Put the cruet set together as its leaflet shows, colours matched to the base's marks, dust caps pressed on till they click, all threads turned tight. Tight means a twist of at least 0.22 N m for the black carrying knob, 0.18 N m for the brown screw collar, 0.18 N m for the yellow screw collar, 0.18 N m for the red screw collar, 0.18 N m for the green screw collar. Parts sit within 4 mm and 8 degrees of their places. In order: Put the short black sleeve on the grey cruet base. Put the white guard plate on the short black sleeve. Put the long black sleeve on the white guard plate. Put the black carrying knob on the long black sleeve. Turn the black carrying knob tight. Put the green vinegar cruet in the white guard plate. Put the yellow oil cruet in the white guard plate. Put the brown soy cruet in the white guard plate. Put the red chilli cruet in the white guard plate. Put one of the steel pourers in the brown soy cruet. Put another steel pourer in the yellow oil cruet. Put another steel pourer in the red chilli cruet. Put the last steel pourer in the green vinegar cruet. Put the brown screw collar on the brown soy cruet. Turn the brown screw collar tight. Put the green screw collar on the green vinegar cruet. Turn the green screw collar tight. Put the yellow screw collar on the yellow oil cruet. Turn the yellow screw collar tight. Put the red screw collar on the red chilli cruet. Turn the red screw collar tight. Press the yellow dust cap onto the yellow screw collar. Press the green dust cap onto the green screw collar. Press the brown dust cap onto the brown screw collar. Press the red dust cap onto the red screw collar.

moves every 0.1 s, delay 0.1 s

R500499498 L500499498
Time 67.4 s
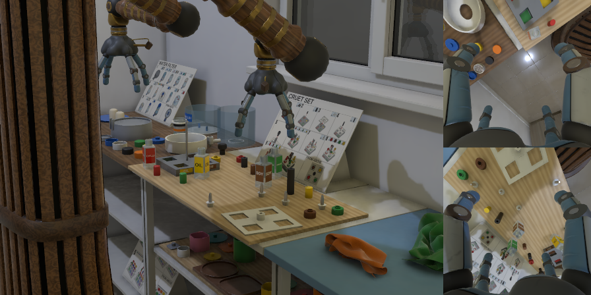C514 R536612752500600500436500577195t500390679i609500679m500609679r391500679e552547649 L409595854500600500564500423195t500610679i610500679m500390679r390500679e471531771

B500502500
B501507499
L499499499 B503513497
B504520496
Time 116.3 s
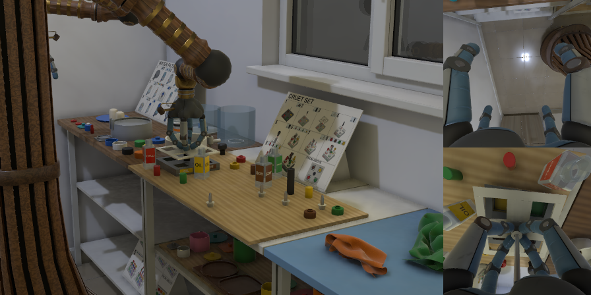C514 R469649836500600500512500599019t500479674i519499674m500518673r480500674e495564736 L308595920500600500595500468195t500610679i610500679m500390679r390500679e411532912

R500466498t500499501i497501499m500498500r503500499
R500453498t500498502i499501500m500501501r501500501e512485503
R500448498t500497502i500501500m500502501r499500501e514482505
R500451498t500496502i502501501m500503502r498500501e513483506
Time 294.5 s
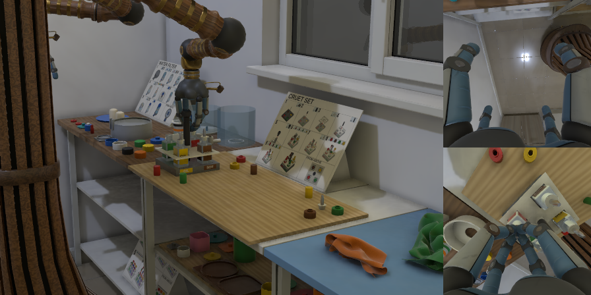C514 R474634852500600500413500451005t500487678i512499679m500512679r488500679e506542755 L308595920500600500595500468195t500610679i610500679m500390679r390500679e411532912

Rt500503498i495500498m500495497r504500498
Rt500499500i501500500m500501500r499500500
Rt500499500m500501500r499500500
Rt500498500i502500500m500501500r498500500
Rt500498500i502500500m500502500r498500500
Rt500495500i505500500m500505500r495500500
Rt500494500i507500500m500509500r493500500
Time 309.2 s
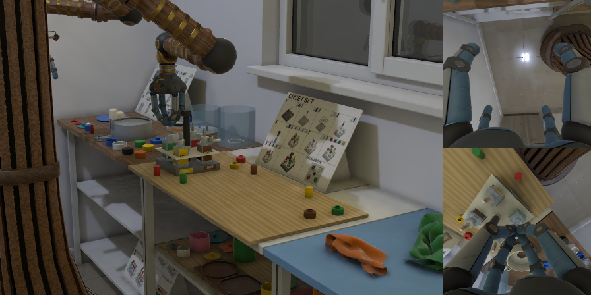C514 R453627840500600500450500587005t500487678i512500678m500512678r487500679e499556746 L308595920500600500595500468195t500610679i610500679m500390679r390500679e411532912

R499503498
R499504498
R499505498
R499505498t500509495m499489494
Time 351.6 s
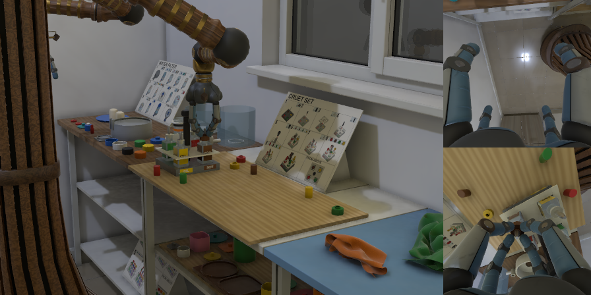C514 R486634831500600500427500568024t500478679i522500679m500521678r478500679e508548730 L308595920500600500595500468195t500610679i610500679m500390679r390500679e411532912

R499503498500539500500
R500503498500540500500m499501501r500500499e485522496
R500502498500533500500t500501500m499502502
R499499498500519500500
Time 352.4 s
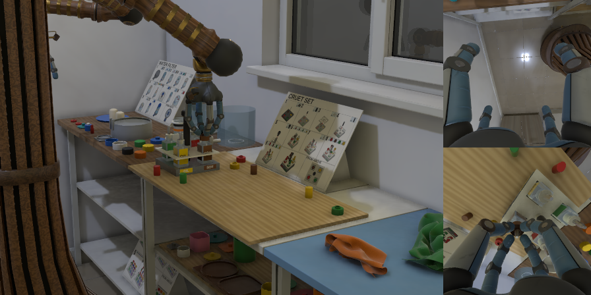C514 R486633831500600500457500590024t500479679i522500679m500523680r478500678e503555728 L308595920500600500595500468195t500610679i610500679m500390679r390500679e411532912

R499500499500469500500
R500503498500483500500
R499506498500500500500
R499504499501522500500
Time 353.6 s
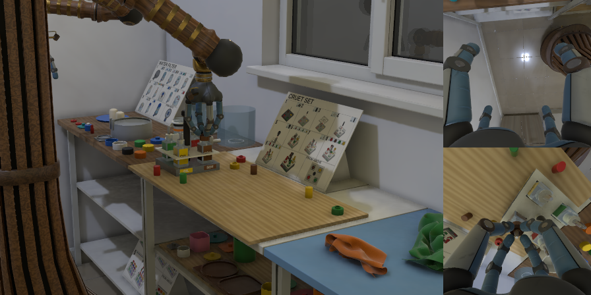C514 R486633831500600500465500593025t500478679i522500679m500522679r478500679e503556728 L308595920500600500595500468195t500610679i610500679m500390679r390500679e411532912

R500500499500469500500
R500503498500483500500
R499506498500500500500
R499504499500522500500
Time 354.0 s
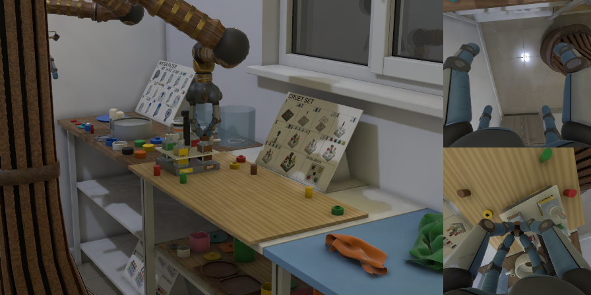C514 R486634831500600500427500568023t500479679i522500679m500521679r478500679e508548730 L308595920500600500595500468195t500610679i610500679m500390679r390500679e411532912

R500503498500539500500
R500503498500540500500m499501500e485522496
R499502498500532500500
R499499498500519500500
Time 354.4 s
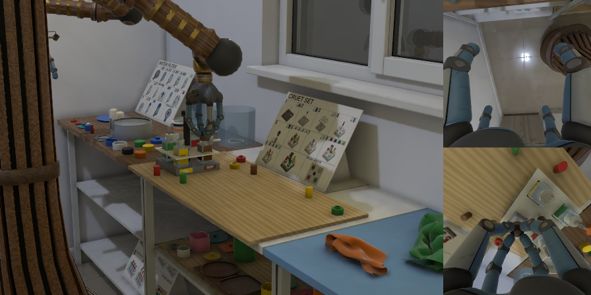C514 R486634831500600500469500595023t500478679i522500679m501521678r479500679e503555728 L308595920500600500595500468195t500610679i610500679m500390679r390500679e411532912

R500495498500502500500
R499496498500479500500
R499498499500462500500
R500498499500461500500e516476508
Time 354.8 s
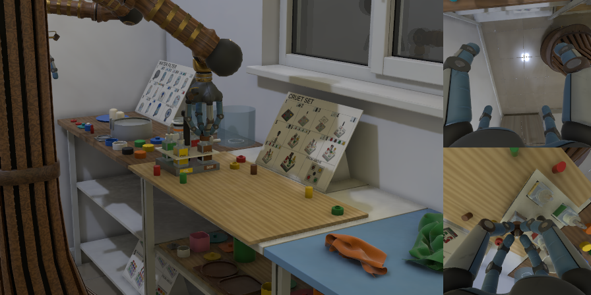C514 R486633831500600500464500593024t500479679i522500679m500522679r478500679e503555728 L308595920500600500595500468195t500610679i610500679m500390679r390500679e411532912

R500500499500469500500
R500504498500483500500
R500506498500500500500
R499504498500523500500
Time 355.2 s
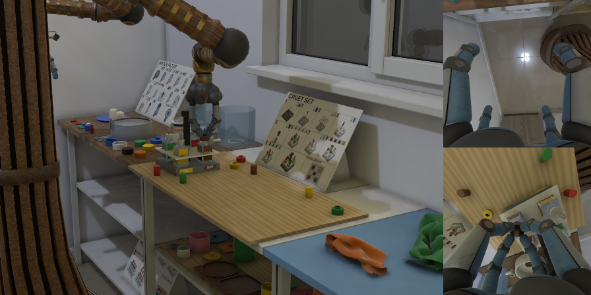C514 R486634831500600500427500568024t500479679i522500679m500522678r479500679e508548730 L308595920500600500595500468195t500610679i610500679m500390679r390500679e411532912

R499503498500539500500
R499503498500540500500e485522496
R500502498500532500500t500499500
R499498498500518500500m499500501
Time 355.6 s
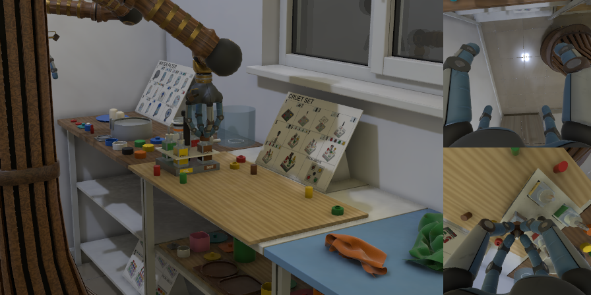C514 R486634831500600500469500595023t500479679i522500679m501522678r479500679e503555728 L308595920500600500595500468195t500610679i610500679m500390679r390500679e411532912

R499495498500502500500
R499496499500479500500
R500498499500463500500
R500499499500462500500t500501500e516476507
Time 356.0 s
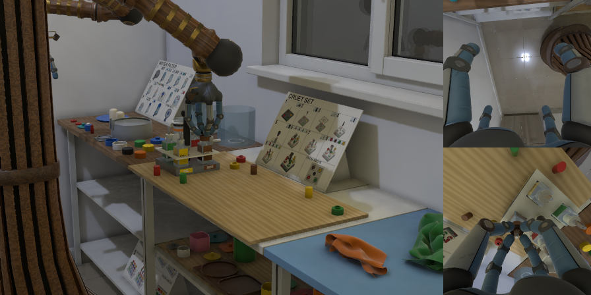C514 R486633831500600500457500590025t500478679i522500679m500522679r478500679e503555728 L308595920500600500595500468195t500610679i610500679m500390679r390500679e411532912

R500500498500469500500
R500503498500483500500
R500506499
R499504499
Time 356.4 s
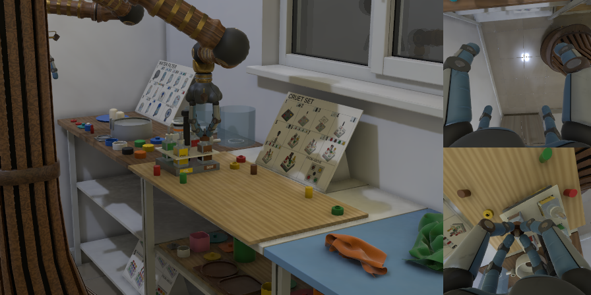C514 R486634831500600500427500568023t500479679i522500679m500521679r478500679e508548730 L308595920500600500595500468195t500610679i610500679m500390679r390500679e411532912

R499503498500500500500m500501500
hold
Rr500501500
R500503498500505500500m500502501
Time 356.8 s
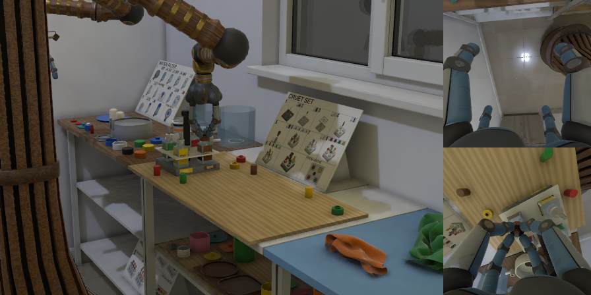C514 R486635831500600500426500568023t500478679i522500679m500521678r479499679e508548730 L308595920500600500595500468195t500610679i610500679m500390679r390500679e411532912

R499503498500523500500
R499503498500539500500t500499500i499500500r499501500
R499503498500540500500e484522497
R499502498500532500500
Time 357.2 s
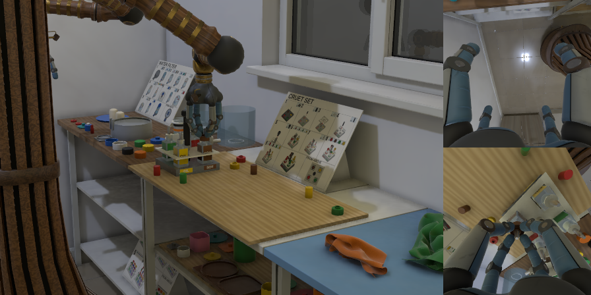C514 R486635831500600500457500590023t500478679i522500679m500521678r478500678e504554729 L308595920500600500595500468195t500610679i610500679m500390679r390500679e411532912

R499498498500519500500
R500495498500502500500m499502502r500500501
R500496499500479500500m500501501
R499498499500462500500m500499500
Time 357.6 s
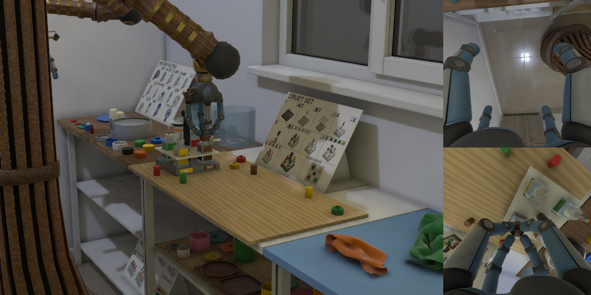C514 R486634831500600500471500596026t500478679i521500679m500523680r478501679e501557728 L308595920500600500595500468195t500610679i610500679m500390679r390500679e411532912

R500498499500461500500t500501500r501499500e517476508
R500500498500469500500
R500503498500483500500i501500500
R499506499500500500500
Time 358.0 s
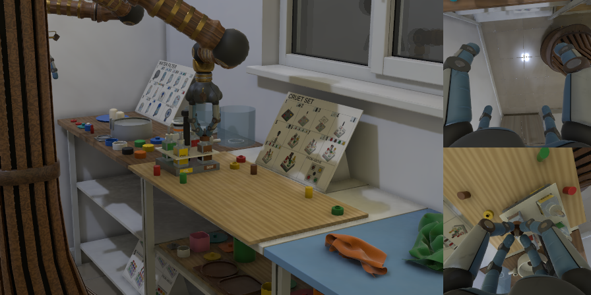C514 R486634831500600500428500569024t500479679i521500679m500522679r478500679e508548730 L308595920500600500595500468195t500610679i610500679m500390679r390500679e411532912

R499504499500523500500
R499503498500539500500r499500500
R499503498500540500500i500501500m499500500e484522496
R499502498500532500500
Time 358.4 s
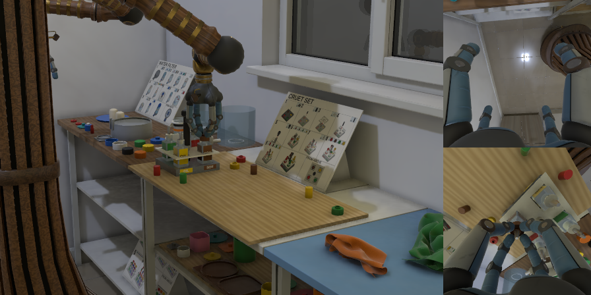C514 R486635831500600500451500587023t500479679i522499679m501521679r479500679e504554729 L308595920500600500595500468195t500610679i610500679m500390679r390500679e411532912

R499499498500518500500t500499500r499500500
R500495498500502500500i500501500
R499496498500479500500m499500500
R499498499500462500500
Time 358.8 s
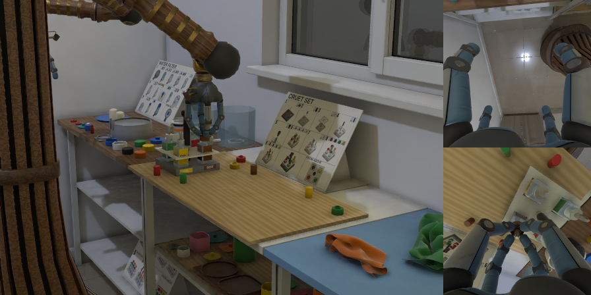C514 R486634831500600500471500596024t500478679i522500679m500522679r478500679e501557728 L308595920500600500595500468195t500610679i610500679m500390679r390500679e411532912

R500498499500461500500t500501500e517476508
R500499499500469500500m501500500
R500503498500484500500r501500500
R500506498500500500500
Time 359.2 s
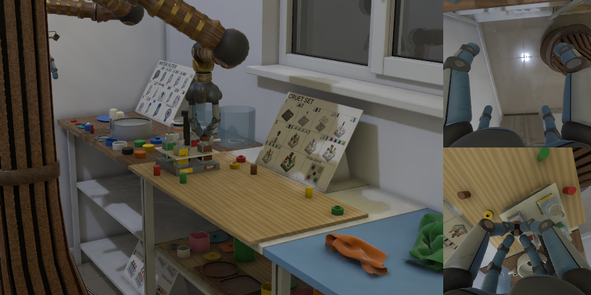C514 R486634831501600500428500569024t500478679i522500679m500522679r478500679e508548730 L308595920500600500595500468195t500610679i610500679m500390679r390500679e411532912

R499505498500522501500
R499503498500539500500
R499503498500540500500m499501500e484522497
R500502498500532500500t500499500
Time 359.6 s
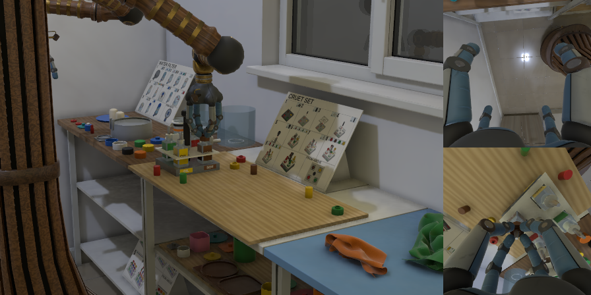C514 R486635831500600500458500591023t500479679i522500679m501521679r478500679e504554729 L308595920500600500595500468195t500610679i610500679m500390679r390500679e411532912

R499498498500518500500
R499495498500502500500m498501501r500499501
R499496499500479500500m499500500
R500498499500462500500
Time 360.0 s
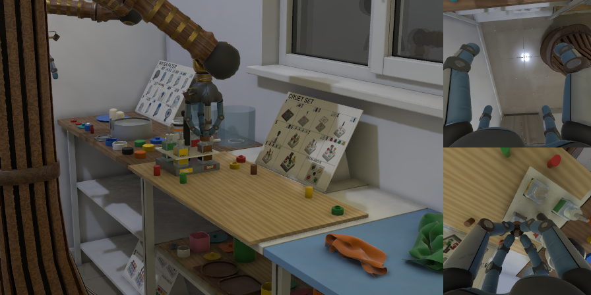C514 R486634831500600500472500596025t500478679i522500679m499522679r478500679e501558728 L308595920500600500595500468195t500610679i610500679m500390679r390500679e411532912

R500498499500461500500t500501500m501499500e516476507
R500500498500469500500r500500499
R500503498500483500500
R500506499500500500500
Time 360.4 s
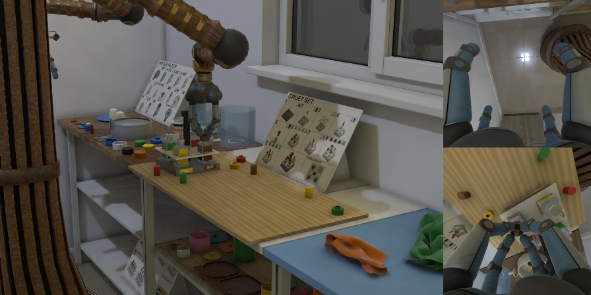C514 R486634831500600500428500569024t500478679i522500679m500522679r479500679e507549730 L308595920500600500595500468195t500610679i610500679m500390679r390500679e411532912

R499504499500522500500
R499503498500539500500e486522496
R499503498501540500500m498501500r499500501
R499502498500533500500
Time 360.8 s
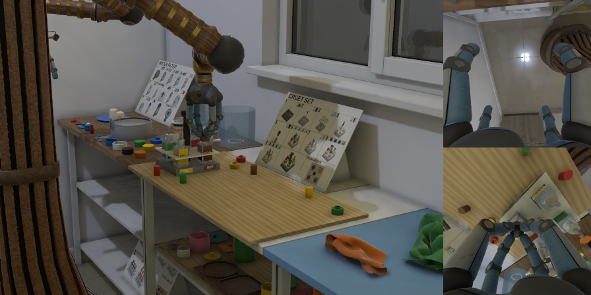C514 R486635831500600500457500590023t500479679i522500679m501521679r479500678e504553729 L308595920500600500595500468195t500610679i610500679m500390679r390500679e411532912

R499498498500519500500t500499500r499500502
R499495498500502500500r499500502
R499496499500479500500
R500498499500462500500r500500499e517475507
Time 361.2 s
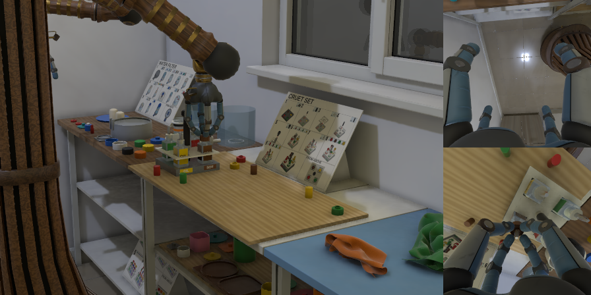C514 R486634831500600500472500596025t500478679i522500679m499522679r478500680e501558728 L308595920500600500595500468195t500610679i610500679m500390679r390500679e411532912

R501499499500461500500t500501500m501500500
R500500498500469500500
R499503498500483500500
R499505499500500500500
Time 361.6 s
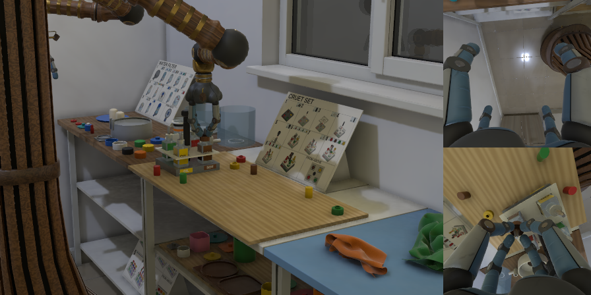C514 R486634831501600500428500569024t500478679i522500679m500522679r478500679e507549730 L308595920500600500595500468195t500610679i610500679m500390679r390500679e411532912

R500504499500522501500
R500502498500538501500
R499503498500540500500m499500500e485522496
R499502498500533499500t500499500r500498501
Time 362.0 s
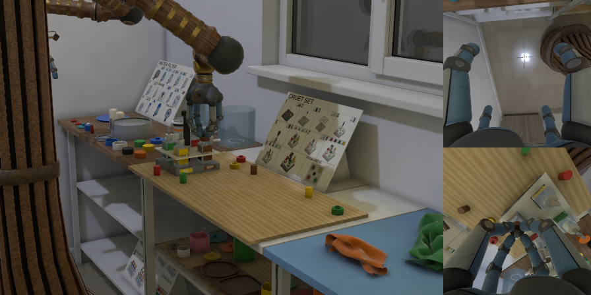C514 R486635831500600500457500590024t500479679i522499679m501522679r478503678e504554729 L308595920500600500595500468195t500610679i610500679m500390679r390500679e411532912

R499498498500519500500m498500500r500497501
R500495498500502500500r501496501
R499496498500479500500
R499497499500462500500r501500500
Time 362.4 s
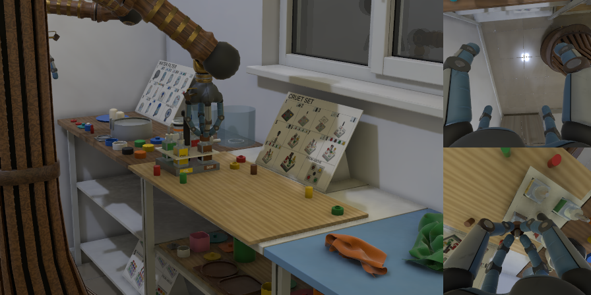C514 R486634831500600500472500596025t500478679i522500679m500522679r478499680e501558728 L308595920500600500595500468195t500610679i610500679m500390679r390500679e411532912

R500498499500461500500t500501500r500501499e516476507
R500500499500469500500m501500500
R500504499500483500500
R499506498500500500500
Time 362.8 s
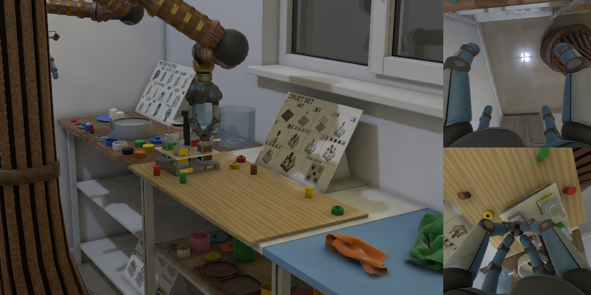C514 R486634831500600500430500571024t500478679i522500679m500522679r479499679e507549730 L308595920500600500595500468195t500610679i610500679m500390679r390500679e411532912

R499504498501522500500
R499502498501538500500e486522495
R499502498500540501500t500499500i500501500m499500500r499499501
R500502498500533501500m498500500
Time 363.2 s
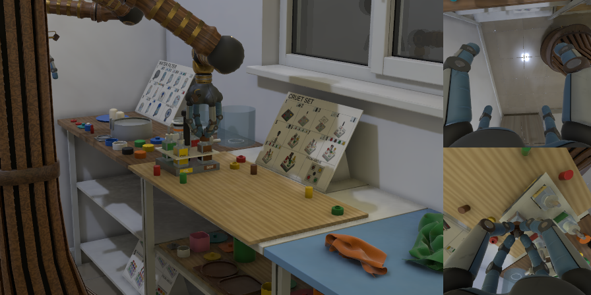C514 R486635831500600500457500590024t500479679i522499679m501522679r478502678e504553729 L308595920500600500595500468195t500610679i610500679m500390679r390500679e411532912

R499499498500519500500r500497501
R499495498r500497501
hold
hold
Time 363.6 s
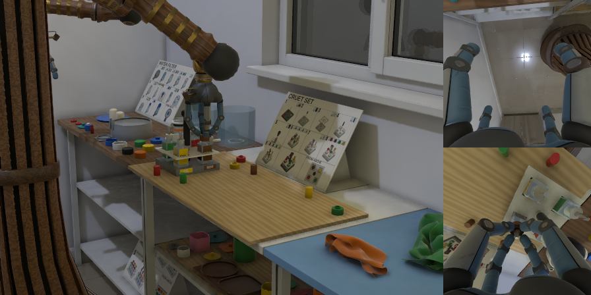C514 R486634831500600500479500598025t500478679i522500679m499522679r478500679e501558728 L308595920500600500595500468195t500610679i610500679m500390679r390500679e411532912

R500499498500497500500i501500500r499501499
R500499499500480500500t500494500i506500500m501506500r494501499
R499499499500463500500t500490500i510500500m501510500r490501499e517476508
R500499499500461500500r491500500
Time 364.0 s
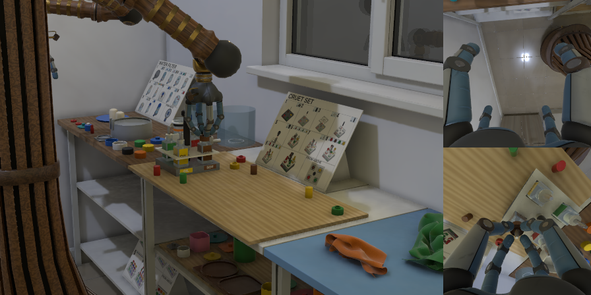C514 R486634831500600500466500594027t500477679i523500679m500523679r477500679e502556728 L308595920500600500595500468195t500610679i610500679m500390679r390500679e411532912

R500499499500468500500
R500499498500482500500t500499500
R500499498500494500500
R499503499
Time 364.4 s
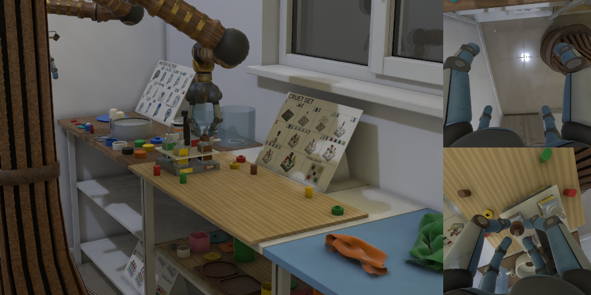C514 R486634831501600500427501568044t500468679i532500679m500532679r468500679e508548730 L308595920500600500595500468195t500610679i610500679m500390679r390500679e411532912

R499507499
R499508499
R500507499
R500506498
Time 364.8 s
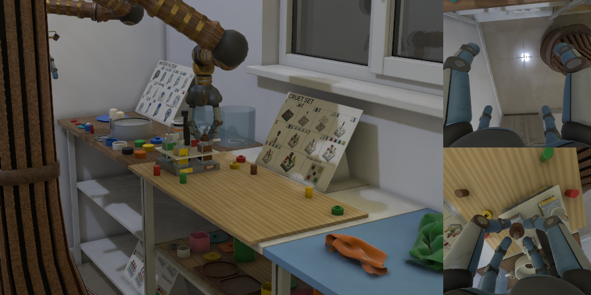C514 R486637831500600500427500568044t500468679i532500679m500532679r468500679e507549730 L308595920500600500595500468195t500610679i610500679m500390679r390500679e411532912

R500504498
hold
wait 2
Rt500505500i495500500m500495500r504500500
hold
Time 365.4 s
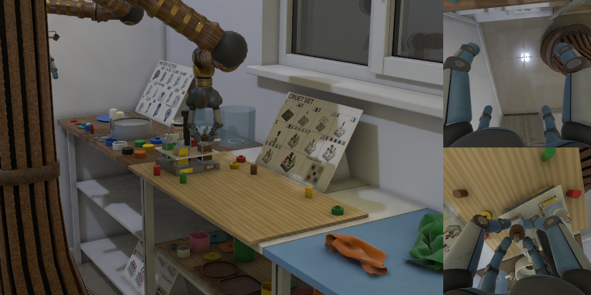C514 R486638831500600500427500568044t500468679i532500679m500532679r468500679e506550730 L308595920500600500595500468195t500610679i610500679m500390679r390500679e411532912

Rt500505500i495500500r505500500
Rt500505500i495500500m500495500r505500500
Ri496500500m500496500r505500500
Rt500505498i493500497m500493497r506500497
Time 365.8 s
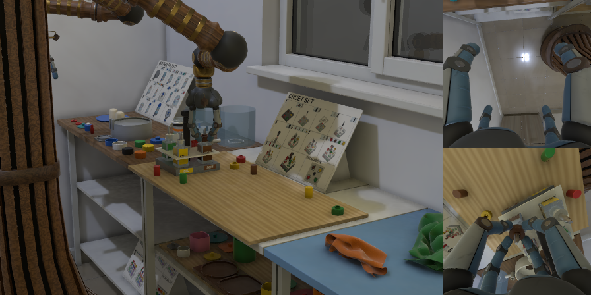C514 R486638831500600500427500568035t500473679i527500679m500528679r472500679e506550730 L308595920500600500595500468195t500610679i610500679m500390679r390500679e411532912

Rt500510494i485500492m500485492r515500492
Rt500514492i480500489m500480489r520500489
Rt500512494i483500491m500483491r517500491
Rt500513493i480500489m500480489r519500489
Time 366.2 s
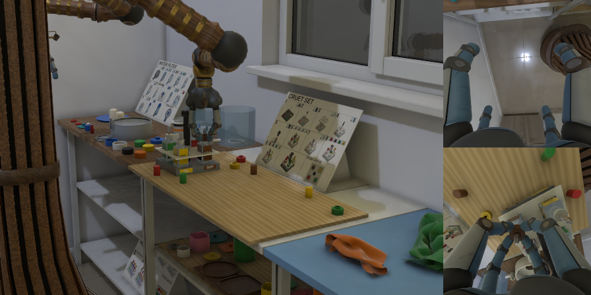C514 R486638831500600500427500568028t500477678i524500678m500525678r476500678e506550730 L308595920500600500595500468195t500610679i610500679m500390679r390500679e411532912

Rt500514492i479500488m499478488r521500488
hold
Rt500515492i478500488
Ri477500487m499477487r522499488
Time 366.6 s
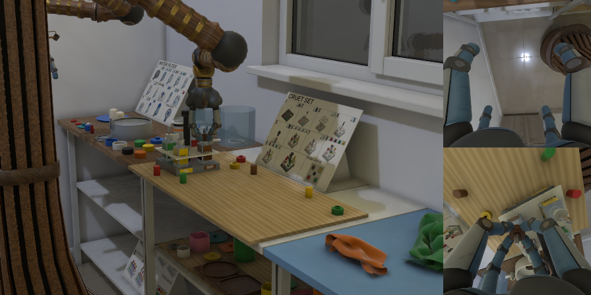C514 R486638831500600500427500568028t500477678i523500678m500524678r476500678e506550730 L308595920500600500595500468195t500610679i610500679m500390679r390500679e411532912

R499500499500504500500t500515491r522499487
R499500499500511500500
R500499498500516500500
R500499498501518500500
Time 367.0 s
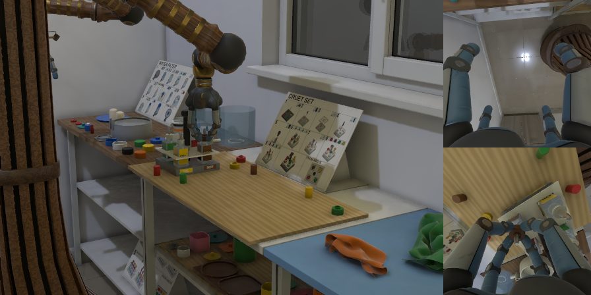C514 R486639831500600500435501576028t500477678i523499678m501524678r476501677e505552730 L308595920500600500595500468195t500610679i610500679m500390679r390500679e411532912

R499499498501518500500e494508498
R499499498500518500500i477503487r522497488
R499499498500518500500m495476486r522496488
R499499498500518500500i476505486r521495488
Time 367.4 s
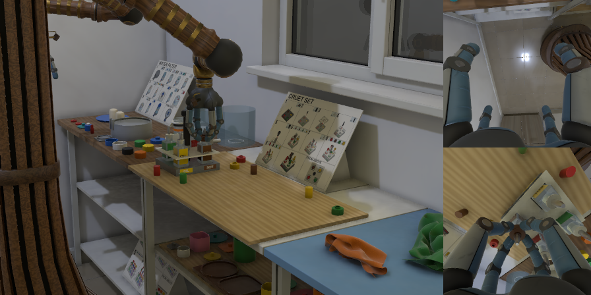C514 R486639831500600500457500590028t500477677i524497678m504524678r477503677e503555729 L308595920500600500595500468195t500610679i610500679m500390679r390500679e411532912

R499499498500514500500
R499499499500507499500i476507486m491476486r520492488
hold
R499499498500502500500i476509486m489476486r520490488
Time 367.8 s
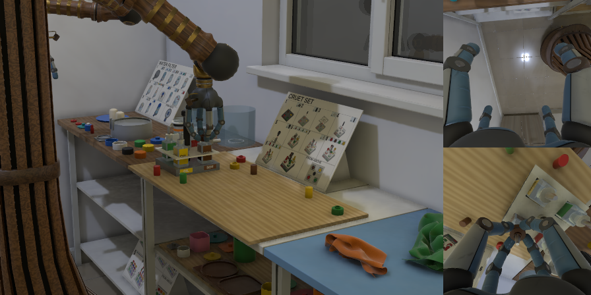C514 R486639831500600500471500596028t500477677i524496678m505524678r477504677e500559728 L308595920500600500595500468195t500610679i610500679m500390679r390500679e411532912

hold
Rt500508496i487504494m496488494r511496495
Rt500499500i500499500m501500500r500501500
Ri501500500m500501500r499500500
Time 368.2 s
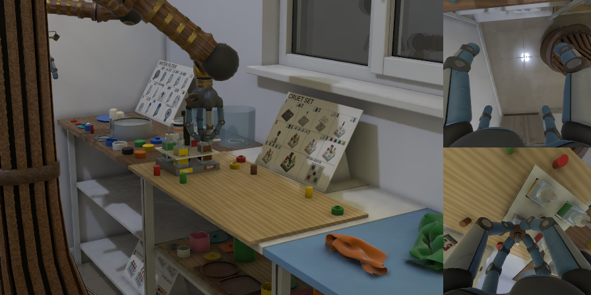C514 R486639831500600500471500596028t500477678i524496678m505524678r477504677e500559728 L308595920500600500595500468195t500610679i610500679m500390679r390500679e411532912

Rt500498500i501500500m499501500r498500500
Rt500498500i502501500m499502500
Rt500498500i503501500m499502500r498499500
Rt500494500i506502500m498506500r494497500
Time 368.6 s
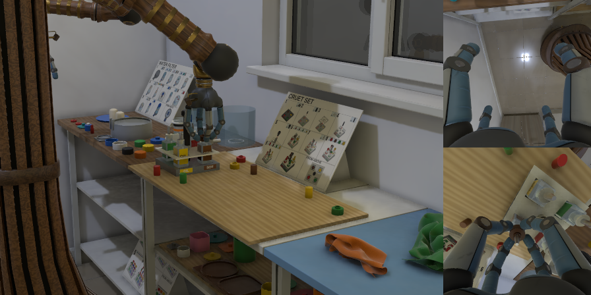C514 R486639831500600500472500596034t500474678i526496678m505527678r474505678e500559728 L308595920500600500595500468195t500610679i610500679m500390679r390500679e411532912

R499499499i506502500m497506500r492495500
Rt500495501i505502501m496505501r494496501
Ri503502501
hold
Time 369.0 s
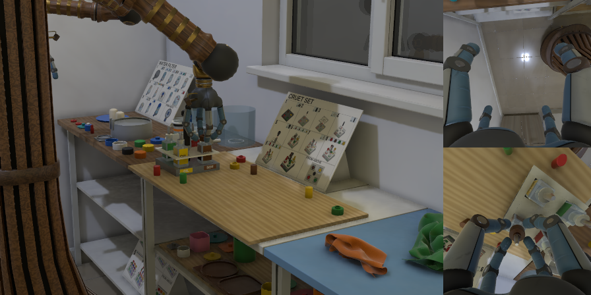C514 R486638831500600500473500596045t500468678i532499679m502533678r467501678e500559728 L308595920500600500595500468195t500610679i610500679m500390679r390500679e411532912

hold
Rm499500500
hold
R500495499
R500488499
R500475498
